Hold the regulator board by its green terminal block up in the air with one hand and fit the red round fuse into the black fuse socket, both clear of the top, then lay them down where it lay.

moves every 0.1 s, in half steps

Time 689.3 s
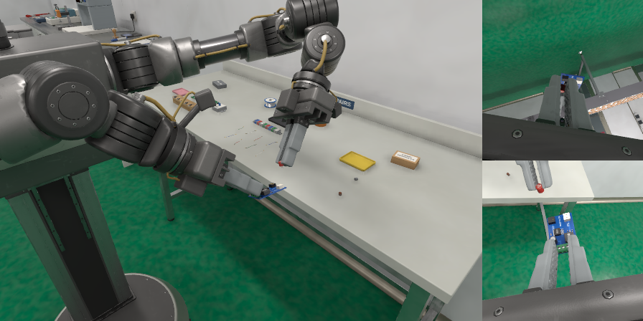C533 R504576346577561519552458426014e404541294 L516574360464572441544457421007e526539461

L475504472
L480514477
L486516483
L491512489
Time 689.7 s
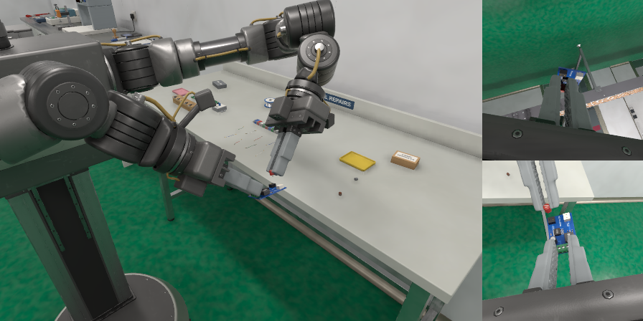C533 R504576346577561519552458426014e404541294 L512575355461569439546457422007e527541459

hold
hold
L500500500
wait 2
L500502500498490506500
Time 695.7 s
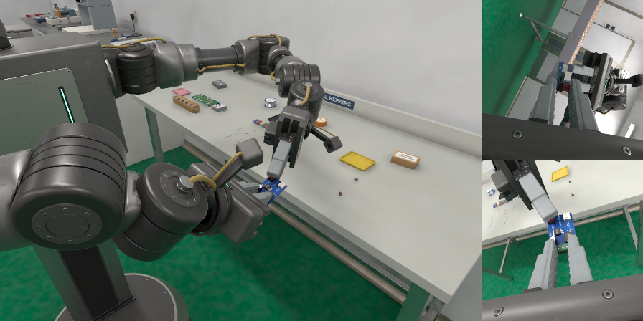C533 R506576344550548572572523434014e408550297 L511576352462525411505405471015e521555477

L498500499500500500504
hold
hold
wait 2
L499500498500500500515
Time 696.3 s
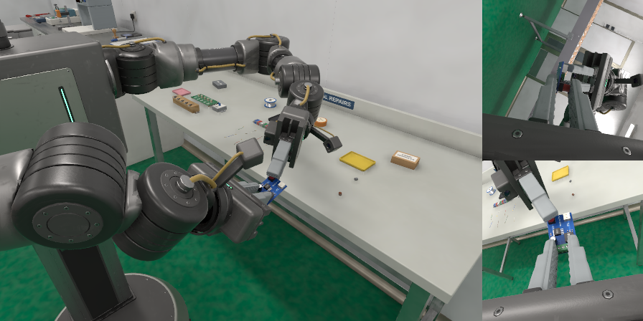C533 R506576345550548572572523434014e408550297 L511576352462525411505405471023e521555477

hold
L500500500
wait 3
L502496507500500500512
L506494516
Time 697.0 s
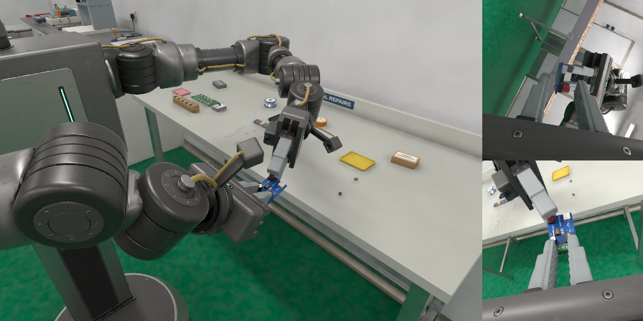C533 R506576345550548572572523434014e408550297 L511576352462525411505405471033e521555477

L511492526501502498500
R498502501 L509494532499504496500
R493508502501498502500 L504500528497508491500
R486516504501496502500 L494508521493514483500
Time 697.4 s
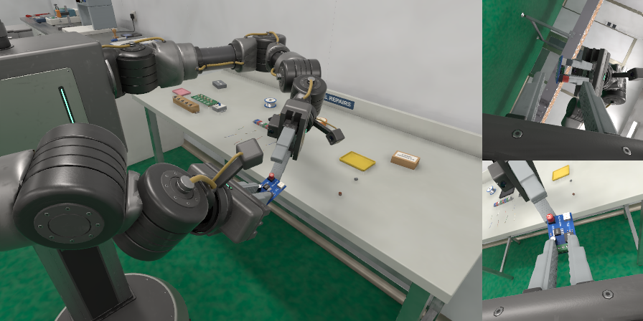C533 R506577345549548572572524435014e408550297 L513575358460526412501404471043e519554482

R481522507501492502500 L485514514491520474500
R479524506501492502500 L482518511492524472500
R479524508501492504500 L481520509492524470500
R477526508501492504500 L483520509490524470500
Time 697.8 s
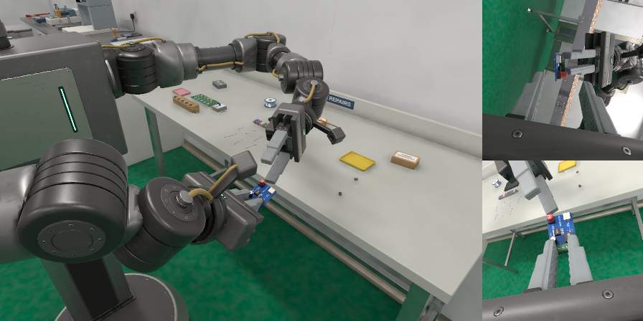C533 R502581346545549575575526439014e407552296 L510578360452528417481404478043e520554481

R477526508499492504500 L481520509490524470500
R477526506499492504500 L481518509492524470500e508492488
R479524508501492504500 L481518509492524470500e508492488
R479524508501492504500 L481518509492524470500e508488488
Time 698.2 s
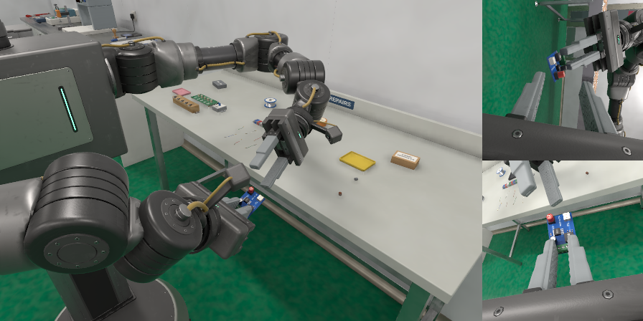C533 R498587348539550577577528443014e406555295 L506582362446534423458410489043e521553479

R479526508501492504500 L480520511492524470500e506494487
R479526508501492504500 L481520509493524469500
R479526508501492502500 L481520509495524469500
R479524508501492502500 L481520507495524469500
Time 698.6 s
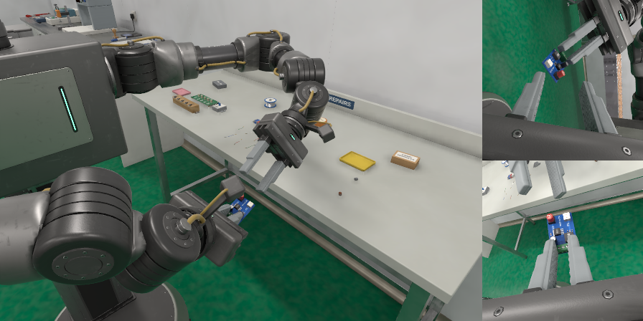C533 R494592349534551579579530447014e406557295 L503586364442542430440420502043e522552476

R479524508501492504500 L483520507493524469500
R479524508501492504500 L483520509493524469500
R479526508499492504500 L483520509495524469500
R479526508499492502500 L481520507495524469500
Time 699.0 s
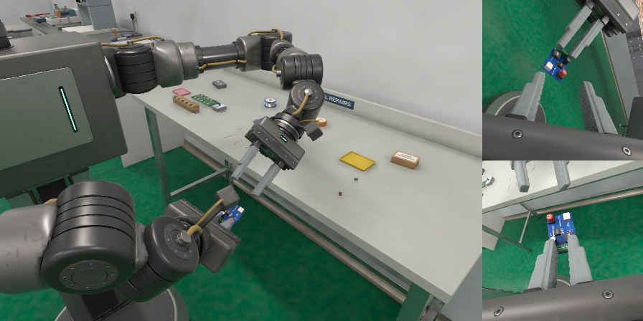C533 R490597351528551581581532451014e405559294 L499590366441551438426435517043e523551473

R477526508501492504500 L481520507495524469500
R477526508501492504500 L481522507495522469500
R479524508501492504500 L483520507497522470500
R481524509501492502500 L484520506497522470500
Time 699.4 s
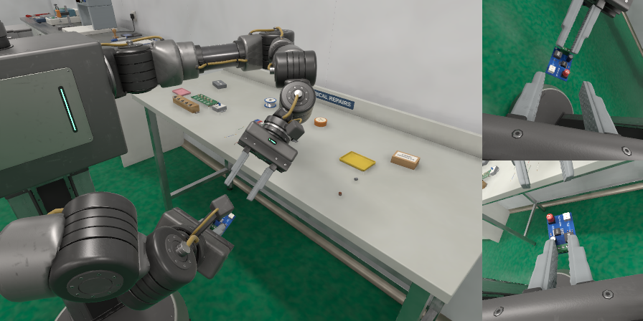C533 R486602352523552583583534456014e405561294 L496594367444561445418452531043e524549470

R483520507501492502500 L486516504497520476500
R486514504499494502500 L489512503497514482500
L495506503499508489500
R498502501
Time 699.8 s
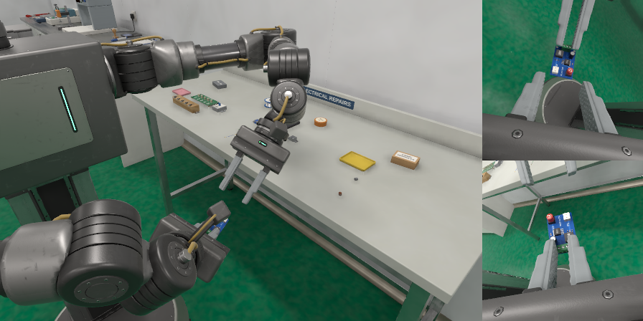C533 R483605353519552584584536459014e405562295 L494597368447568449416464540043e525548467

hold
hold
hold
L492504491
L484512483
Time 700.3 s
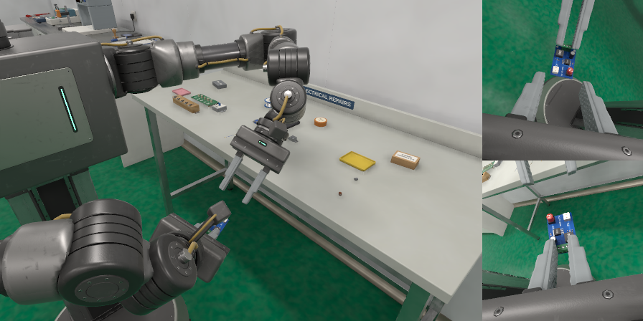C533 R483605354519552584584536459014e405562295 L494597368447568450416464541043e525548467

L476520474
L472524469502500501500
L475524474
L481524482
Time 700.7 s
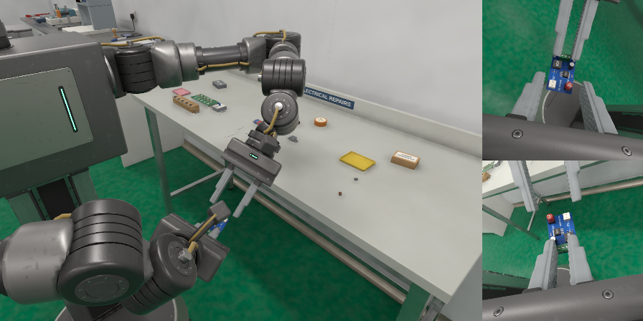C533 R483605353519552584584536459014e405562295 L489601362447569450416464540043e527550460

L488518492
L492514498500500500500e503496497
Le502494501
R498500499
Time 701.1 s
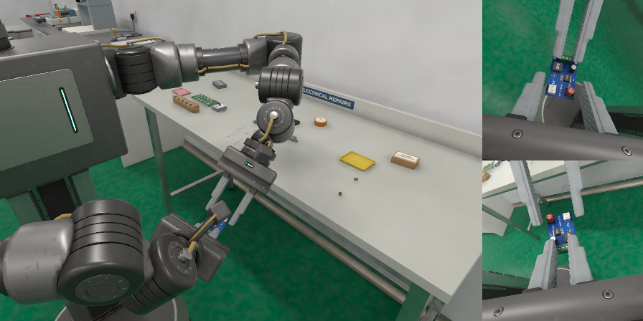C533 R483605354519552584584536459014e405562295 L487604361447569450416464541043e527550459

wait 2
L499500502
hold
L500500500500500500460
L498502499500500500460
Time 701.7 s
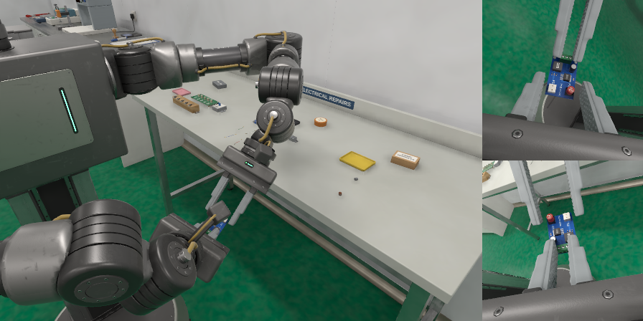C533 R483605354519552584584536459014e405562295 L487604361447568450416464541043e527550459

L498502499500500500460
L498502499500500500463
hold
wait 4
R500498500500500500513
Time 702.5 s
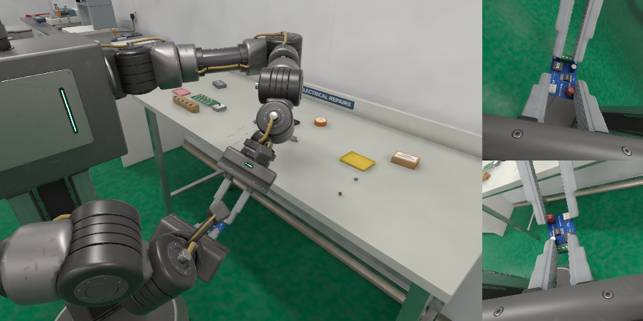C533 R483605353519552583584536459014e405562295 L487604361446568450416464541029e527550459

hold
hold
hold
R499498498
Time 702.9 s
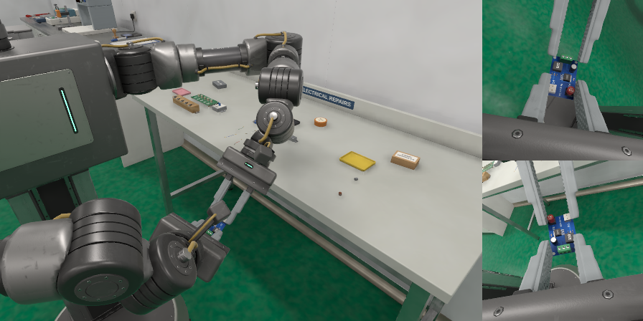C533 R483605353519552583584536459027e405562295 L487605361447568450416464540029e527550459

R498494491
R498484480
R495476469 L501500502
R492464458 L509504517499496498500
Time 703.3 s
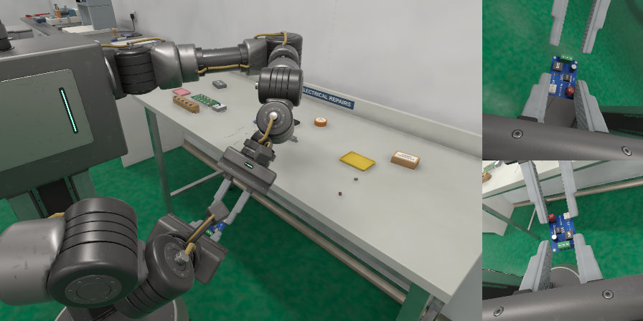C533 R483602350519552583584536459027e405560293 L487605361447568450416464541029e527550459

R491452447 L522508538499488496500
R488442442 L536514561498480493500
R487438446e492448491 L547518581497476491500
R489448455e497456497 L554522592495472488500
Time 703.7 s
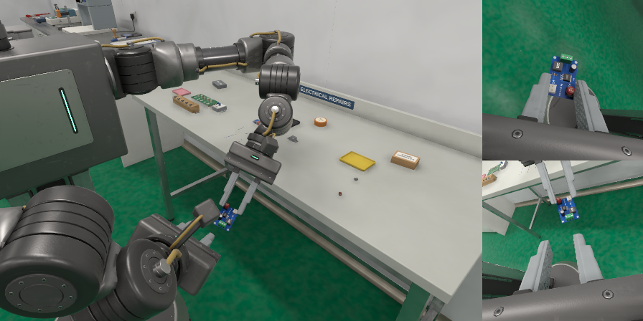C533 R481592339519552583584536459027e402551291 L493607372456570444410468531029e523552474

R492466470 L557522595497472489500
R496484484 L558524597497470489500
L556524596497472489500
L558522597496470486500
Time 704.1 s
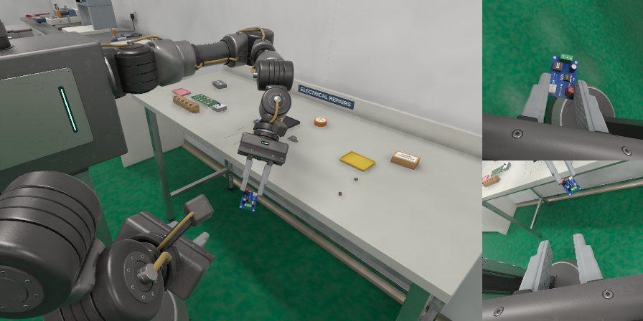C533 R480587335519552583584536459027e402547291 L505612390473571435404476513029e510553497

L558522599498470487500
R498498499 L558520599498470487500e414504583
L558520599497470489500
L560520598495470488500
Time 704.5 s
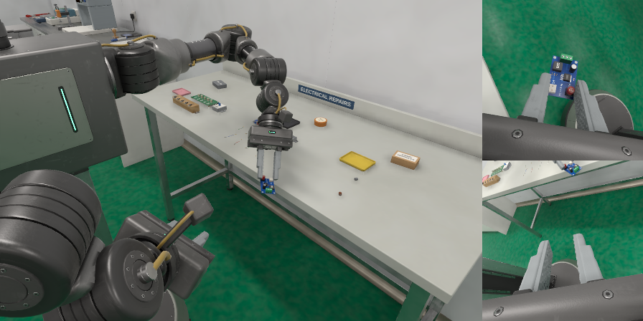C533 R480587335519552583584536459027e402546291 L515615408491571430401484496029e493553514

L560522600495470488500
L558522599497470489500e425506548
L558522599497470489500
R500500500 L559522601498470487500
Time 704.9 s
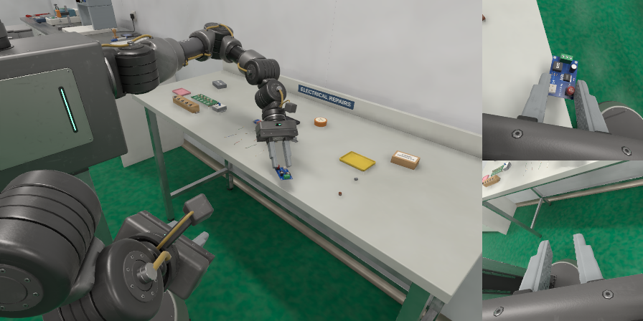C533 R480587335519552583584536459027e402546291 L527620427511569428403491476029e478554524

L559524601496470486500
L555524596497472489500e447516522
L549522586497474491500e457522516
L535520563498482493500e470522510
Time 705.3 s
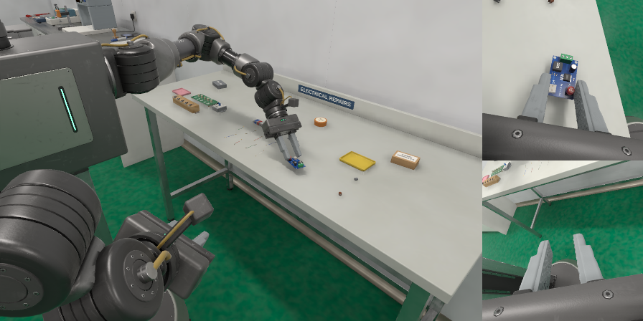C533 R480587335519552583584536459027e402546291 L539625449532565431410498456029e467556528

L522520538500488494500e486516504
L511518518
L503518505
L500516500
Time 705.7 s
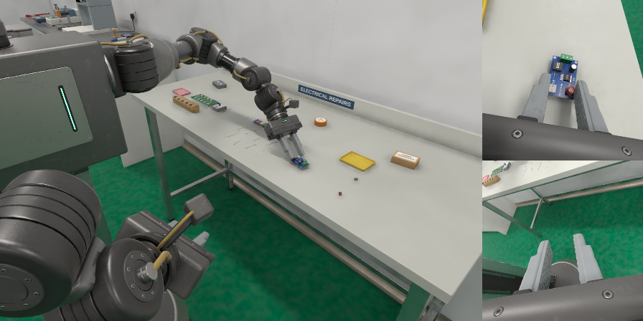C533 R480587335519552583584536459027e402546291 L542629454537564433412500452029e465558529

L501510498
L500506500
L498502499
hold
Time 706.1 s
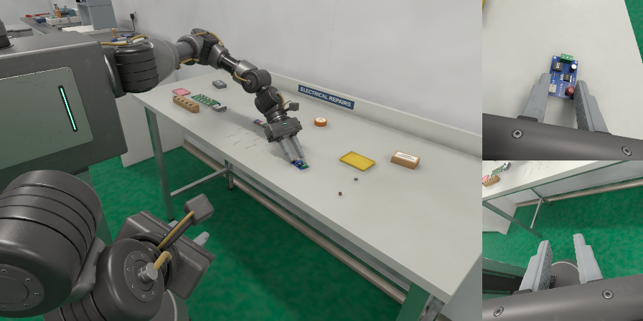C533 R480587335519552583584536459027e402546291 L542631454537564433412500452029e465559528

hold
hold
L500500500500500500511
hold
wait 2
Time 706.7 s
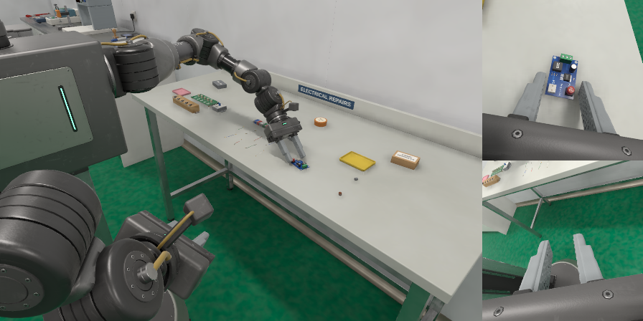C533 R480587335519552583584536459027e402546291 L542631454537564433412500452040e465559528

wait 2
L500496500
L498490501
L496480505
L493466510
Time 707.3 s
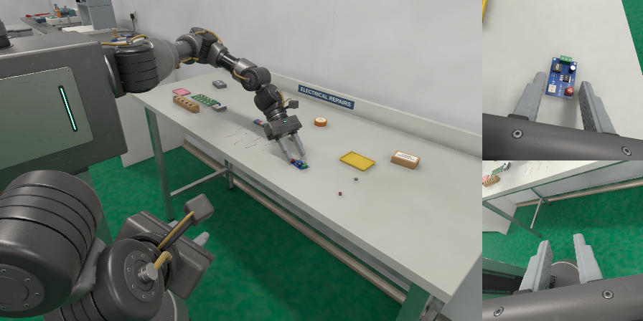C533 R480587335519552583584536459027e402546291 L542628455537564433412500452040e465558529

L492448514
L488430519
L484420524e461464513
L483412528e457462510
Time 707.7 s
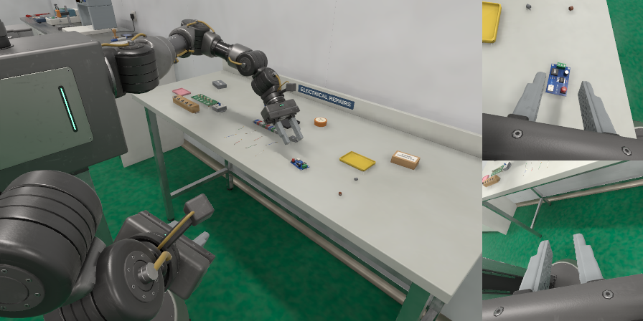C533 R480587335519552583584536459027e402546291 L539614459537564433412501452040e459551531

L486422525
L490440518
L495466511
hold
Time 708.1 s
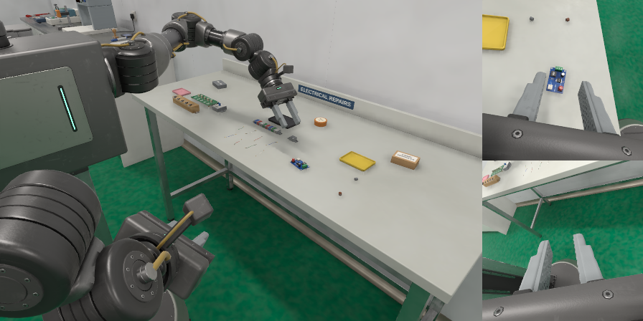C533 R480587335519552583584536459027e402546291 L537604462537564433412500452040e453545532

hold
L500500500
hold
hold
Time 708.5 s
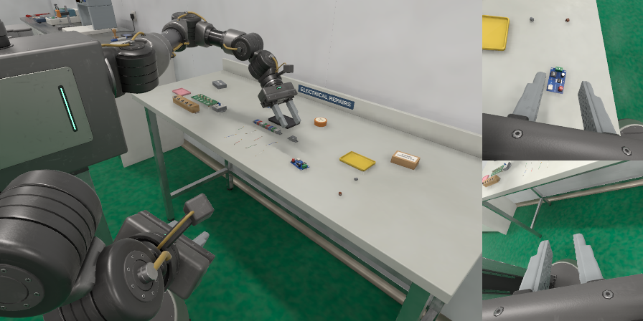C533 R480587335519552583584536459027e402546291 L537604462537564433412500452040e453545532

hold
hold
hold
hold
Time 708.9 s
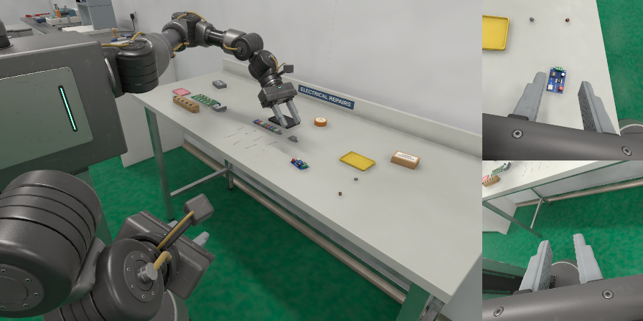C533 R480587335519552583584536459027e402546291 L537604462537564433412500452040e453545532

done
